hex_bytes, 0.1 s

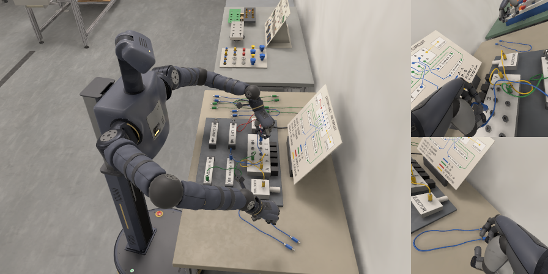R 175 1113 788, -6 99 12, 97 3 24, 13, tips 17 27 107, 17 67 108, 6 44 74, -10 40 66, -22 39 59. L 227 1129 1267, -5 99 -11, -62 6 78, 0, tips 18 -37 106, 19 -55 108, 6 -45 63, -10 -42 56, -22 -42 51. Base. Camera 1250, -3 66 75, 100 4 0

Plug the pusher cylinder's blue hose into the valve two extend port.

76C8908577C476C73DDD08008008008008008008008008008008008008008008007F980382A800800800FFF800800800800800800800800800800800800800800800800800800
